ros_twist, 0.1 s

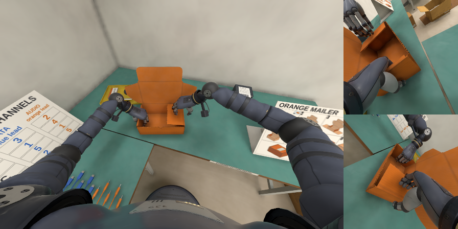R 544 -22 116, 17 0 -98, 4 100 1, 53, tips 15 13 124, 21 81 125, 4 81 125, -12 81 122, -28 83 110. L 513 225 17, -1 3 -100, -4 100 3, 3, tips 14 -34 124, 19 -52 125, 3 -52 125, -12 -52 121, -27 -50 109. Base. Head 5 52. Camera 125 6 631, 62 5 -78, 8 -100 0

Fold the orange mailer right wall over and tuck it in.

right_twist: {linear: {x: -0.007, y: 0.003, z: -0.095}, angular: {x: -0.01, y: -0.02, z: 0.04}}
right_gripper: {position: 0.050}
right_thumb: {thumb_x: -0.001, thumb_y: 0.013, thumb_z: 0.000}
right_index: {index_x: -0.001, index_y: -0.012, index_z: 0.009}
right_middle: {middle_x: 0.000, middle_y: 0.000, middle_z: 0.000}
right_ring: {ring_x: 0.000, ring_y: -0.026, ring_z: 0.000}
right_little: {little_x: 0.000, little_y: -0.031, little_z: 0.000}
left_twist: {linear: {x: 0.000, y: 0.000, z: 0.000}, angular: {x: 0.00, y: 0.00, z: 0.00}}
left_gripper: {position: 0.000}
left_thumb: {thumb_x: 0.000, thumb_y: 0.000, thumb_z: 0.000}
left_index: {index_x: 0.000, index_y: 0.000, index_z: 0.000}
left_middle: {middle_x: 0.000, middle_y: 0.000, middle_z: 0.000}
left_ring: {ring_x: 0.000, ring_y: 0.000, ring_z: 0.000}
left_little: {little_x: 0.000, little_y: 0.000, little_z: 0.000}
cmd_vel: {linear: {x: 0.000, y: 0.000}, angular: {z: 0.00}}
head: {pan: 0.00, tilt: 0.00}
